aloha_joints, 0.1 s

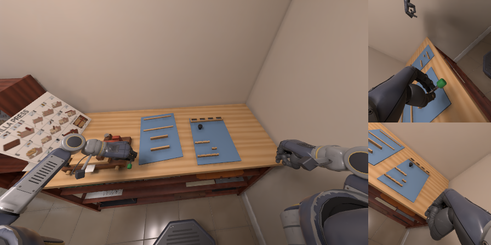R joints 106 42 -52 129 65 -105 -7, 304 -390 261, -1 0 -100, 100 1 -1, 0, tips 21 44 80, 17 48 124, 6 44 75, -10 40 66, -22 38 59. L joints 78 63 -92 93 105 -68 -86, 432 232 140, 21 -14 -97, -1 99 -14, 3, tips 15 -38 124, 23 -56 126, 7 -56 125, -10 -43 56, -22 -42 51. Torso joints 689. Base. Camera 113 -7 702, 70 -6 -72, -9 -100 0
[1.356, 1.093, -1.613, 1.626, 1.837, -1.188, -1.495, 0.03, 0.015, -0.038, 0.124, 0.023, -0.056, 0.126, 0.007, -0.056, 0.125, -0.010, -0.043, 0.056, -0.022, -0.042, 0.051, 1.854, 0.734, -0.914, 2.243, 1.135, -1.835, -0.122, 0.00, 0.021, 0.044, 0.080, 0.017, 0.048, 0.124, 0.006, 0.044, 0.075, -0.010, 0.040, 0.066, -0.022, 0.038, 0.059, 0.689, 0.000, 0.000, 0.000]

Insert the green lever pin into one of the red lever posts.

[1.358, 1.114, -1.572, 1.485, 1.898, -1.273, -1.626, 0.00, 0.016, -0.051, 0.120, 0.022, -0.051, 0.124, 0.006, -0.051, 0.123, -0.010, -0.042, 0.056, -0.022, -0.042, 0.051, 1.855, 0.733, -0.915, 2.244, 1.134, -1.835, -0.123, 0.00, 0.021, 0.044, 0.080, 0.017, 0.047, 0.125, 0.006, 0.044, 0.074, -0.010, 0.040, 0.067, -0.022, 0.038, 0.059, 0.689, 0.000, 0.000, 0.001]
